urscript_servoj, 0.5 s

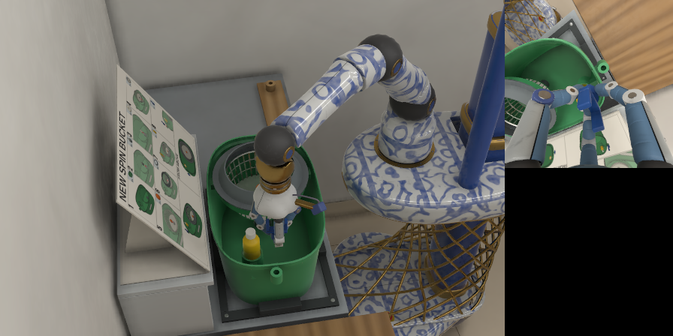R joints -46 34 -7 64 4 83 11, 464 363 293, 0 0 -100, 88 47 0, 16, tips 0 -15 145, 15 9 145, -14 8 144. Torso joints 529. Base. Camera 589 1216 1386, -7 -69 -72, -99 14 -4
servoj([-0.8047, 0.5884, -0.1291, 1.1125, 0.0740, 1.4436, 0.1981])
rq_move(225)
set_thumb([0.000, -0.015, 0.145])
set_index([0.015, 0.009, 0.145])
set_middle([-0.014, 0.008, 0.144])
set_torso([0.529])
set_base([0.000, 0.000, 0.0000])

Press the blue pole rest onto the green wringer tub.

servoj([-0.8290, 0.6951, -0.1160, 1.0170, 0.0787, 1.4233, 0.2384])
rq_move(199)
set_thumb([0.000, 0.016, 0.123])
set_index([-0.024, -0.015, 0.107])
set_middle([0.025, -0.011, 0.109])
set_base([0.000, 0.000, 0.0001])
